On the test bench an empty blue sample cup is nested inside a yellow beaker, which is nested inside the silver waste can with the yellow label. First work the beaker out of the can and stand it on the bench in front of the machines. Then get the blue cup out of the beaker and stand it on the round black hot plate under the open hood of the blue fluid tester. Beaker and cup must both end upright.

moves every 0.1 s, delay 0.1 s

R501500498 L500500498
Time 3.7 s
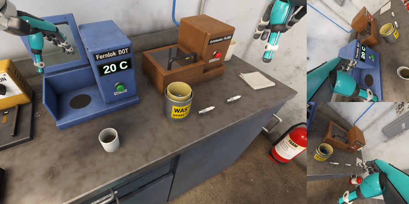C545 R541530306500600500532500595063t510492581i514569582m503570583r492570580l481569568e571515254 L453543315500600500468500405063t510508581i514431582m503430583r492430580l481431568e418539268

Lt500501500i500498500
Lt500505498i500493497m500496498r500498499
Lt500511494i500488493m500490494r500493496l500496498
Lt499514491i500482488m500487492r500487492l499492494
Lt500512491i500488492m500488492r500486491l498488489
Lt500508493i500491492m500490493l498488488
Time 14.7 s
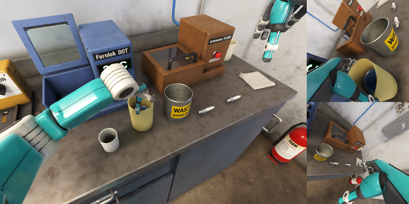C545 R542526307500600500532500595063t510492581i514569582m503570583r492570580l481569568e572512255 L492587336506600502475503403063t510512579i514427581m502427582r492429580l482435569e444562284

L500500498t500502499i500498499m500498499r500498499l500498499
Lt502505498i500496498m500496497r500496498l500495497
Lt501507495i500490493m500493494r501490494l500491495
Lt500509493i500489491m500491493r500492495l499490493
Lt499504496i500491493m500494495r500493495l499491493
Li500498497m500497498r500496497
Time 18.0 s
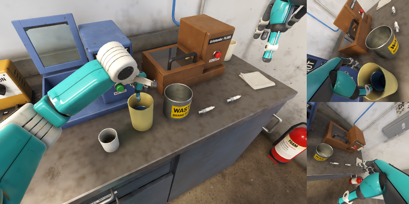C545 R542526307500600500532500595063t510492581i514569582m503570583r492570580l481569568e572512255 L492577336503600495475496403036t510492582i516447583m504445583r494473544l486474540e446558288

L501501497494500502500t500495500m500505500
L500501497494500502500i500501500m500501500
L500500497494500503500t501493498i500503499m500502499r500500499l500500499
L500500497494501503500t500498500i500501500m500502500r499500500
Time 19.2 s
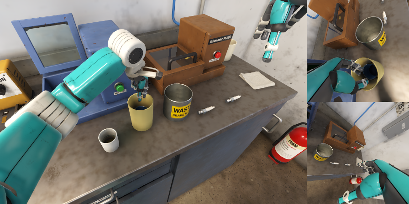C545 R542526307500600500532500595063t510492581i514569582m503570583r492570580l481569568e572512255 L492578333492594466477466409015t510482582i515457583m504457583r493474544l486474540e454555292

hold
hold
L500499498499500500500
hold
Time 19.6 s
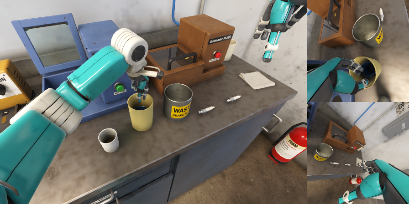C545 R542526307500600500532500595063t510492581i514569582m503570583r492570580l481569568e572512255 L492579332490592461477460411015t510482582i515457583m504457583r493474544l485474540e455554293

hold
L500509498499500501500
L499519497497500501500
L499524496495500501500
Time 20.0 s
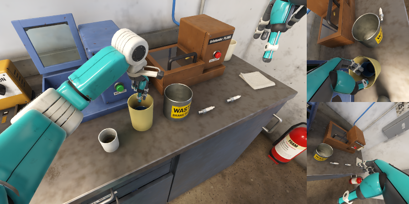C545 R542526307500600500532500595063t510492581i514569582m503570583r492570580l481569568e572512255 L492580332489591460477458412015t510482582i515457583m504457583r493474544l485474540e456554293

L500525496495500501500
L500524495495500501500
L499522495496500501500
L499518495497500501500
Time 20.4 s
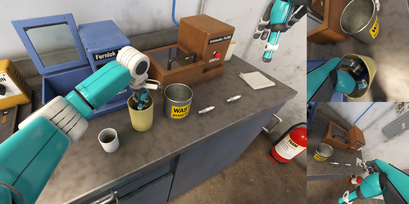C545 R542526307500600500532500595063t510492581i514569582m503570583r492570580l481569568e572512255 L492591331488587453478451416015t510481582i515457583m504457583r493474544l485474540e457558291

L499514496
L499512497
L500510498
L500507498504500499500l501500499
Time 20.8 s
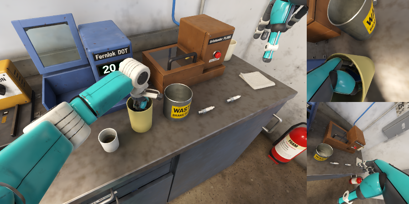C545 R542526307500600500532500595063t510492581i514569582m503570583r492570580l481569568e572512255 L491598330487586451478449417014t510481582i515457583m504457583r493474544l486474540e458560290

L499503499508500498500
L499501499511500497500t500502500
L499501498513500496500t500501500
L499500498512500497500e487502495
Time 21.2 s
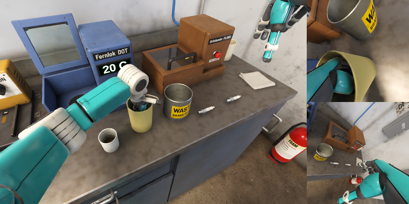C545 R542526307500600500532500595063t510492581i514569582m503570583r492570580l481569568e572512255 L491600331489591460477458412015t510482582i515457583m504457583r493474544l486474539e455563288

L499500498509500498500
hold
hold
hold
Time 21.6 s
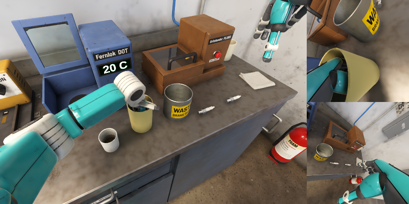C545 R542526307500600500532500595063t510492581i514569582m503570583r492570580l481569568e572512255 L491601331492596472476471408015t510482582i515457583m504457583r493474544l486474539e450563287

Lt500495500i500505500m500505500
hold
Li500505500m500505500
Lt500495500i500505500m500505500
Lt500496500i500505500m500505500
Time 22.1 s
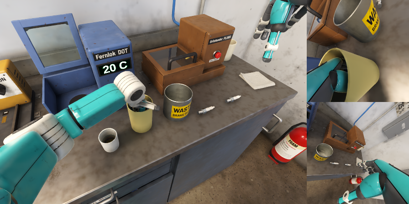C545 R542526307500600500532500595063t510492581i514569582m503570583r492570580l481569568e572512255 L491601331492596472476471408007t510478582i516461583m504461583r493474544l486474539e450563287

Lt500501500i500505500m500505500
Lt500496499i499502499m500501499
Lt501488495i499505497m500503497r500500499
Lt502480492i498506497m500505496r500500498l500500498
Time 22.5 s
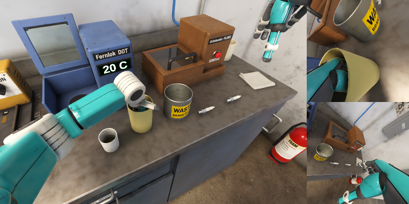C545 R542526307500600500532500595063t510492581i514569582m503570583r492570580l481569568e572512255 L491601331492596472476471408003t510478583i516465583m504466583r493474544l486474539e450563287

Li499507497
Lt501486494i499506497r500500498
Lt500489496i499505498m499505498r500500498l501500498
hold
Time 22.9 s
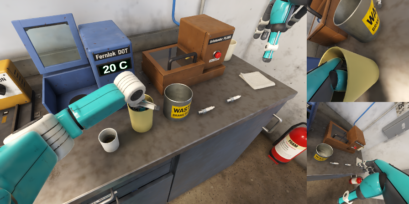C545 R542526307500600500532500595063t510492581i514569582m503570583r492570580l481569568e572512255 L491601331492596472476471408000t511475582i516465583m505466582r493474541l486474537e450563287

Lr500500498
Ll500500498
L499496498502500499500
L499490497506500498500
L498485497508500498500r500499499l500499499
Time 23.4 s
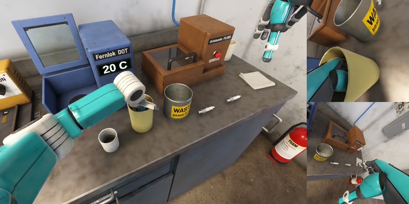C545 R542526307500600500532500595063t510492581i514569582m503570583r492570580l481569568e572512255 L491600331493596473475472407000t510475582i515465582m505466582r494474539l486474535e450563286

L498482496509500498500
L499478496509500497500
L499475496510500497500t501490496m499506496r500499499l500499500
L498472496510500497500
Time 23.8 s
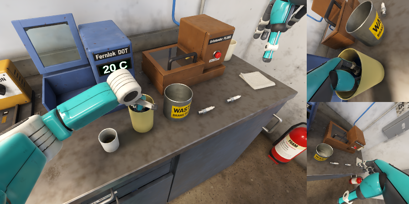C545 R542526307500600500532500595063t510492581i514569582m503570583r492570580l481569568e572512255 L490593330496599485475485404000t510474582i515465583m505465583r494473538l486473534e445562285

L498469496510500498500t501488495i499506497m498508495
L499466496510499497500t502487494i499507497m498509495
L499463496511500497500t502486494
L499465497511500497500m501508495
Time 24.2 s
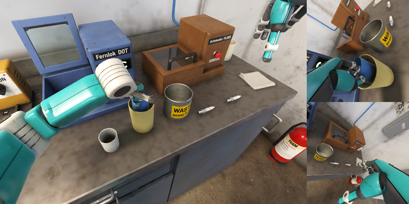C545 R542526307500600500532500595063t510492581i514569582m503570583r492570580l481569568e572512255 L490580330500600500475501403000t510474582i515465582m502466582r494472537l486473534e441559284

L499473497509500498500
L499483497505500499500
hold
hold
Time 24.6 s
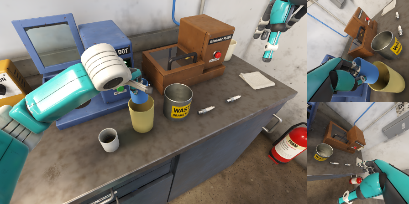C545 R542526307500600500532500595063t510492581i514569582m503570583r492570580l481569568e572512255 L489569330503599513475513404000t510474582i516465582m502466582r494472537l486473534e439556285

L501499499
hold
hold
L491501498501497500500
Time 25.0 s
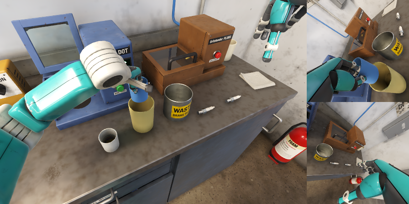C545 R542526307500600500532500595063t510492581i514569582m503570583r492570580l481569568e572512255 L489568330503599513475514404000t510474582i516465582m502466582r494472537l486473534e439556285

L480503499501495500500t501485493m501508495
L468505499502492501500
L459507500502489501500
L454508500502487502500t500486494i498507497
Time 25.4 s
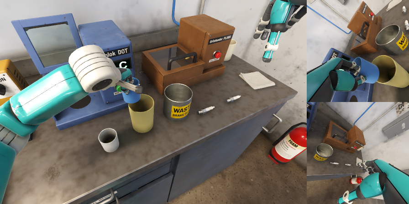C545 R542526307500600500532500595063t510492581i514569582m503570583r492570580l481569568e572512255 L481570330502599515482515403000t510474581i516465582m504466582r494472537l486473534e433555281

L452508501502486502500t499492497i498505498m498506496
L452509503502486502500
L453511506502487502500t500492497
L458513510502488501500t501490496m500507496
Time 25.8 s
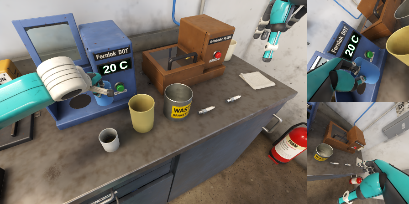C545 R541530305500600500532500595063t510492581i514569582m503570583r492570580l481569568e571515254 L460577329496598517501517402000t510474581i515465582m504465582r494472537l486473534e420551270

L463514514501489501500t501488495i499506497m500508495
L468516518500490501500t501487494i499507497m500509495
L472517522501491501500t501486494e509515509
L475518524501492501500
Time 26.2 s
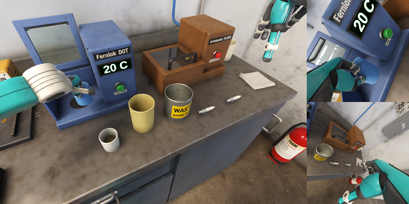C545 R541530306500600500532500595063t510492581i514569582m503570583r492570580l481569568e571515254 L443584336492598518517519403000t510474581i515465582m503465582r494472537l486473534e418549267

L478518524500493500500
L483517519500494500500
L489514512500496501500
L495511506500498501500
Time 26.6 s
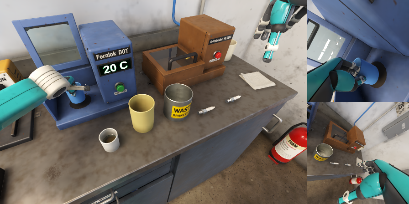C545 R542528309500600500532500595063t510492581i514569582m503570583r492570580l481569568e572513257 L433590349490598517528519406000t509474581i515465582m502466582r494472537l486473534e424554275

L498509502501499500500
L500509500
L501508499
L501504498
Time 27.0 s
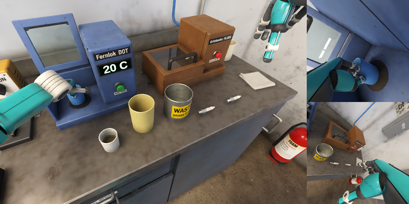C546 R543525305500600500532500595063t510492581i514569582m503570583r492570580l481569568e572510253 L433592349489598517529519406000t509474581i515465582m502466582r494472537l486473534e427554274

hold
hold
hold
Lt500493498i499504499m501505497
Lt500501500i500501500m500501500
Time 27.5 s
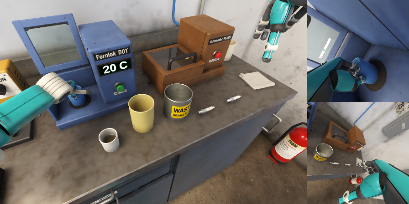C545 R542526308500600500532500595063t510492581i514569582m503570583r492570580l481569568e572512256 L432594350489598517529520406000t509474581i515465582m502466582r494472537l486473534e428556275

Lt500502500i500498500m500498500
Lt500504500i500495500m499496500
L501500498t500506500i500492500m499492500r500500501l500500501
Lt500506500i500492500m501491500r500500502l500501502
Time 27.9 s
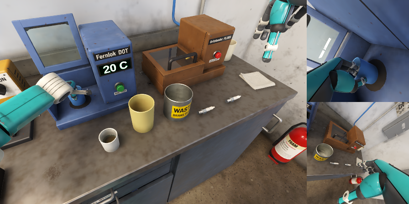C545 R542526308500600500532500595063t510492581i514569582m503570583r492570580l481569568e572512256 L432595350489598517530519406005t509477582i515462583m501463582r494472537l486473534e428556275

Li501495500m501494501r500501502
Lm502497501r500502503l500501504
L500494498m502499500
L500485497m502500500r500501502
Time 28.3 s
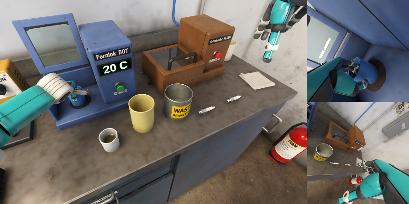C545 R542526307500600500532500595063t510492581i514569582m503570583r492570580l481569568e572512255 L432595350489598517529519406017t509482582i516455583m503456583r494474540l486474537e428556275

L501477495
L502472492r500500501l500500501
L505469484r500499502
L508467474
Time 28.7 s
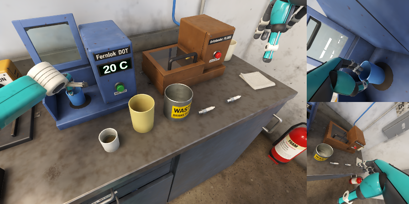C546 R543525305500600500532500595063t510492581i514569582m503570583r492570580l481569568e572510253 L433583347489598517529520406017t510483582i516455583m504456583r494474542l486474539e425551273

L509467468
L510470466
L509475470
L506482478
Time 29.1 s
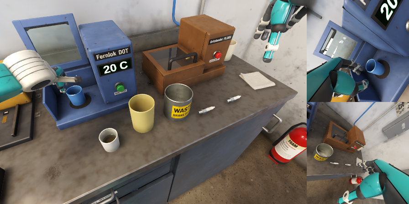C545 R541530305500600500532500595063t510492581i514569582m503570583r492570580l481569568e571515253 L435575334489598517529520406017t509483582i516455583m504456583r494473544l486474539e416543265

L504490487
L502496494
L500498497
hold
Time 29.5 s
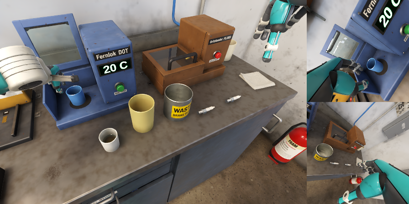C545 R541530306500600500532500595063t510492581i514569582m503570583r492570580l481569568e571515254 L437572330489598517529520406017t509483582i516455583m504456583r494473544l486474539e415534263

hold
hold
hold
hold
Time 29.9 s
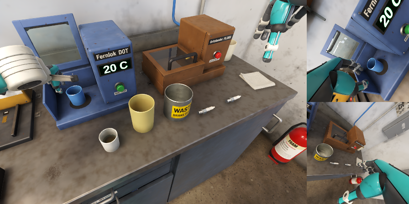C545 R541530306500600500532500595063t510492581i514569582m503570583r492570580l481569568e571515254 L437572330489598517529520406017t509483582i516455583m504456583r494473544l486474539e415534262

hold
hold
hold
hold
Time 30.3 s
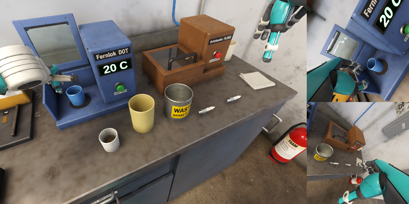C545 R541530306500600500532500595063t510492581i514569582m503570583r492570580l481569568e571515254 L437572330489598517529520406017t509483582i516455583m504456583r494473544l486474539e415534262

done
